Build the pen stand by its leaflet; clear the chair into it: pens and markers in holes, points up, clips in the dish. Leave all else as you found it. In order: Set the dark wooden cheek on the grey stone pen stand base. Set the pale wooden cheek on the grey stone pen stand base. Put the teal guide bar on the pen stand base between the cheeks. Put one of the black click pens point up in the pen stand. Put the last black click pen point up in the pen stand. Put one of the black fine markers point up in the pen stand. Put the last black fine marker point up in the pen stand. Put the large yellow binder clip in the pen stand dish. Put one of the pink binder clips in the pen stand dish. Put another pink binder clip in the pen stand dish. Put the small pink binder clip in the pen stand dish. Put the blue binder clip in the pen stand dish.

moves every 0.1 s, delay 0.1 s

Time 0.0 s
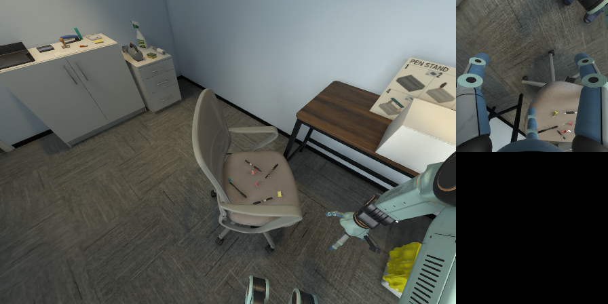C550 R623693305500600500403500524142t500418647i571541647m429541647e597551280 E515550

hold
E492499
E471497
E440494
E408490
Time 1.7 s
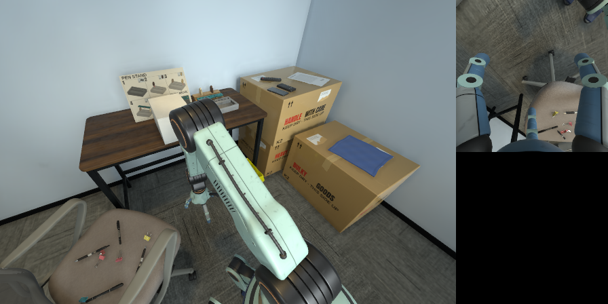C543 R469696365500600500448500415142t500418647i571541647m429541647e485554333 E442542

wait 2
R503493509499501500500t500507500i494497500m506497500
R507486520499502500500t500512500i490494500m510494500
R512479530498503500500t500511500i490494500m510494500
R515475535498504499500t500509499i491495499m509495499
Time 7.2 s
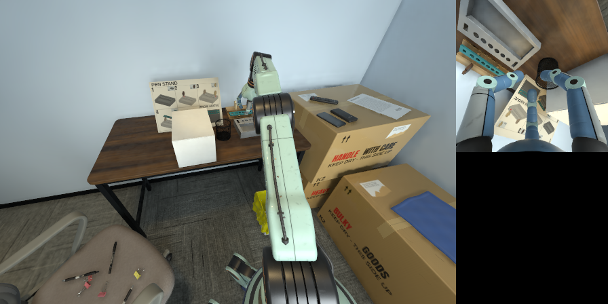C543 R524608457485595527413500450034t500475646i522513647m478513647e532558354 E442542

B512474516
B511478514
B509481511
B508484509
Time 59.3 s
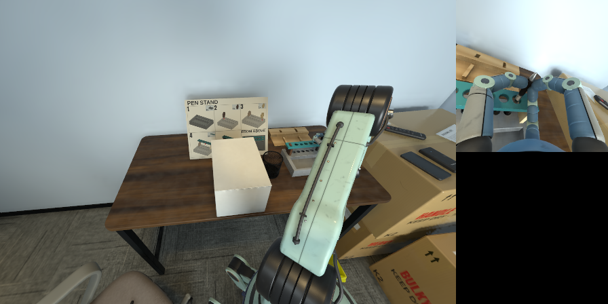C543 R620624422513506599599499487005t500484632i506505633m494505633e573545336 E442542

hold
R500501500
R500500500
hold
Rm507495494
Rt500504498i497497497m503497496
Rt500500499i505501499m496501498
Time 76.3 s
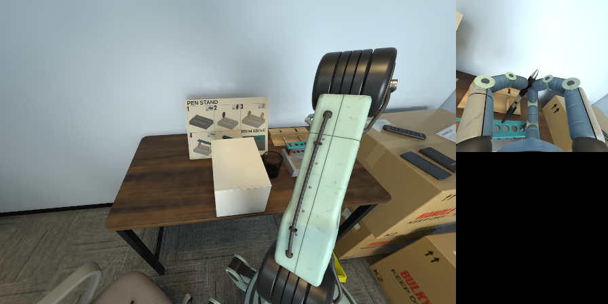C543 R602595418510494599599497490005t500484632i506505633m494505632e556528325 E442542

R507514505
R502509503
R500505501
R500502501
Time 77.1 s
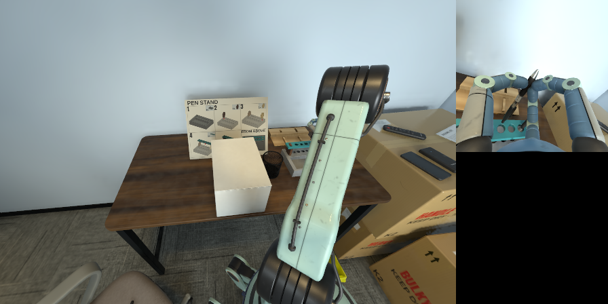C543 R607601420512490599599499488005t500484632i506505633m494505632e561535331 E442542

R499507495
R499507497501500498500
R501509501
R502512505
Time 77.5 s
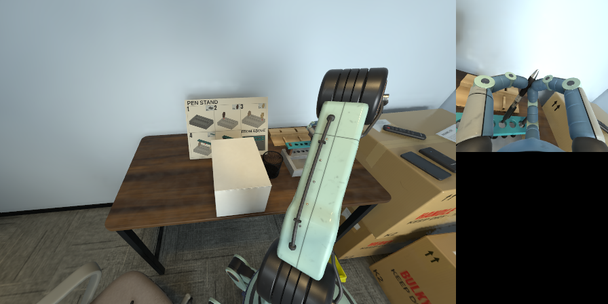C543 R606604419512489599599497488005t500484632i506505633m494505632e563536333 E442542

R502514504
R500516501
R500518499
R500522499
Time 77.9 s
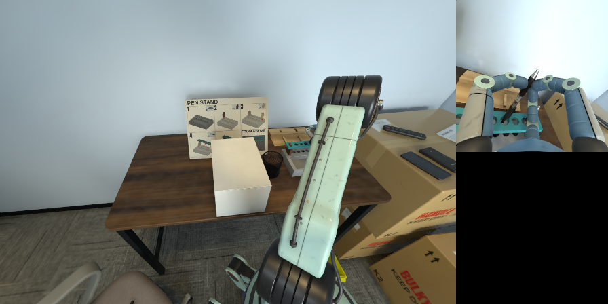C543 R607610420511488599599497488005t500484632i506505633m494505632e565541336 E442542

R500522499
R500520499
R500517500
R500515500
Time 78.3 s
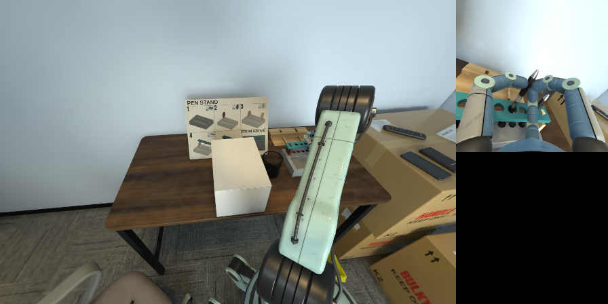C543 R607619420511488599599497488005t500484632i506505633m494505632e568547340 E442542

R499512500
R499508500
R500504500
hold
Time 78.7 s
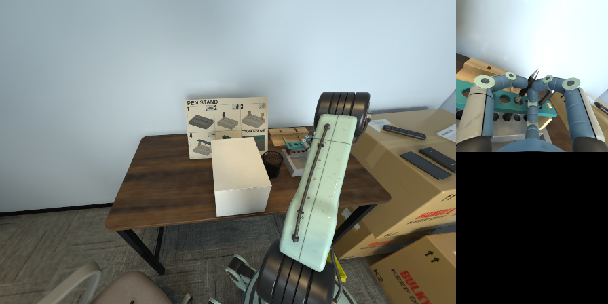C543 R607624420511488599599497488005t500484632i506505633m494505632e570552343 E442542

hold
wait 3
R501500500
hold
hold
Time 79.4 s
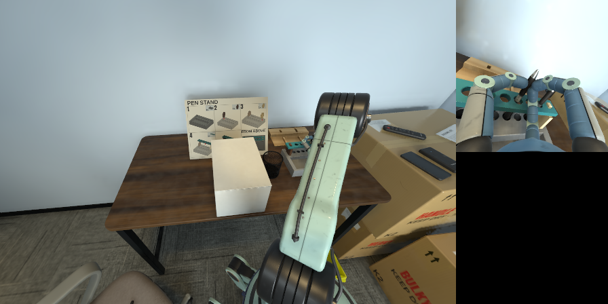C543 R607625420511488599599497488005t500484632i506505633m494505632e570552343 E442542

hold
Rt500505497i495495495m504496496
Rt500502499i501499498m499499498
Rt500499500i508503500m492503500
Rt500497500i510504500m490504500
Ri510504500m490504501
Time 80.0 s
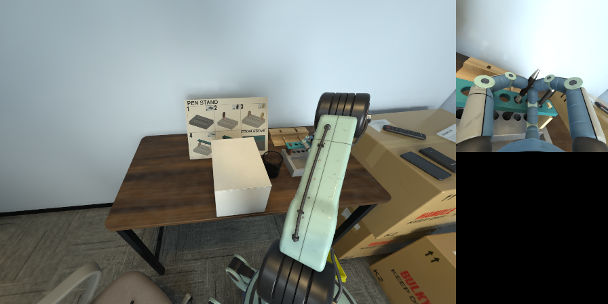C543 R607625420511488599599497488011t500483632i509507632m490507632e570552343 E442542

Ri506502500m493503501
Ri502501500m494503502
R500501500m494502502
R499499495
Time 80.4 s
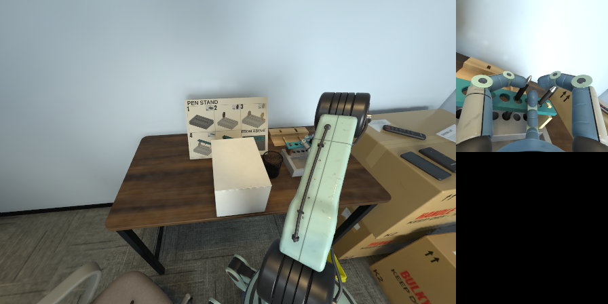C543 R607624420512488599599497488021t500481632i517509632m486510631e570552343 E442542

R496495486499500500500m494501502
R488487482498499500500m497500501
R476479486497497500500m502499500
R463475495495495500500
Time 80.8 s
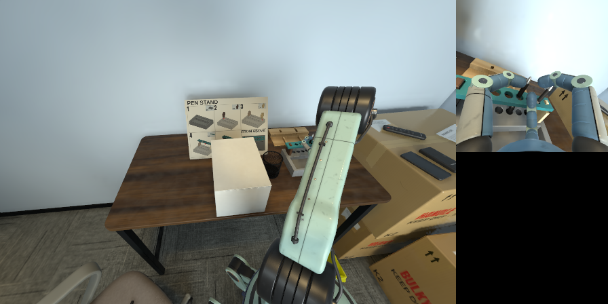C543 R601619413510491599599496490024t500481632i516510632m480510633e566544338 E442542

R453474503493493499500m503499499
R448475506492493499500
R445477506491493499500m501500500
R444480505491492499500m501500500
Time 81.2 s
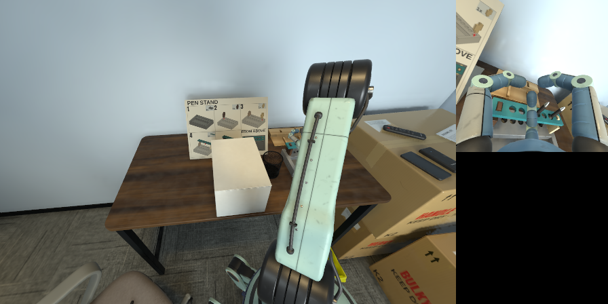C543 R582610414502501600600495499022t500481632i516510632m483509632e554533332 E442542

R444482502491492499500
R442483499491493499500
R442484496491493498500
R441486493491493499500
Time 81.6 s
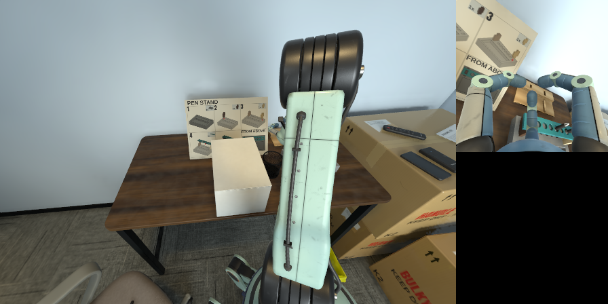C543 R557603415492514599599493510022t500481632i516510632m484510632e536521319 E442542

R442487490491494499500
R443488487491494499500
R444490484490494500500
R444492481490494500500
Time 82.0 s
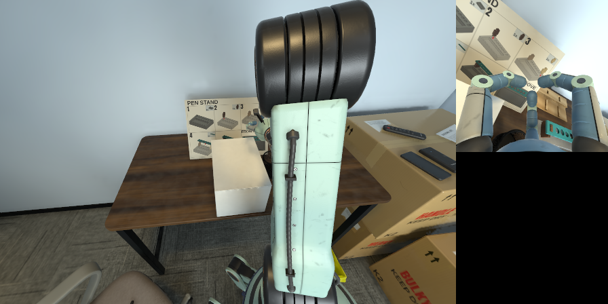C543 R532598409483527595598493519022t500481632i516510632m484510632e524514301 E442542

R444493479490494501500
R444494477490495502500
R446496475489495503500
R446499473488495503500
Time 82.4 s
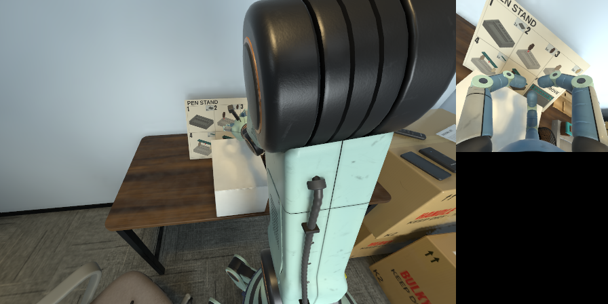C543 R508596399476540588596498526022t500481632i516510632m484510632e519511283 E442542

R449501472488496503500
R449504470487496504500
R450508468486496504500
R452512466485496504500
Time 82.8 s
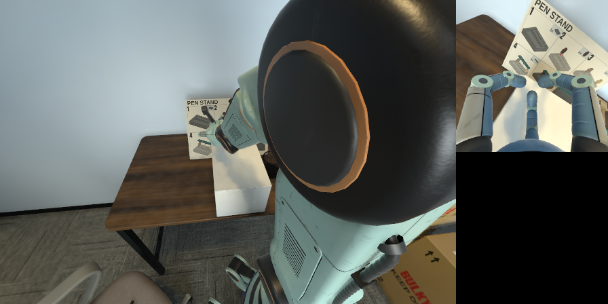C543 R483597384469556577594510531022t500481632i516510632m484510632e524509271 E442542

R453516464484496503500
R456520462483497502500
R456525459482498501500
R458529456481498500500
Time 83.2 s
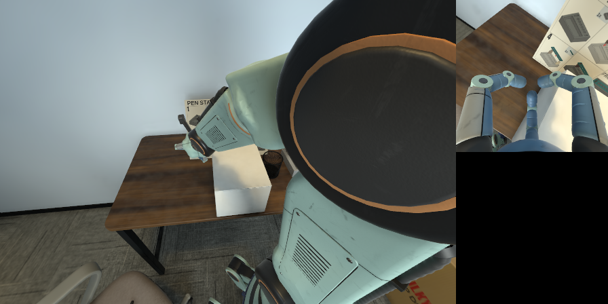C543 R467604369465570562593519531022t500481632i516510632m484510632e526509271 E442542

R461532454481498498500
R465534452481498497500
R469535453482498496500
R473537452482499495500
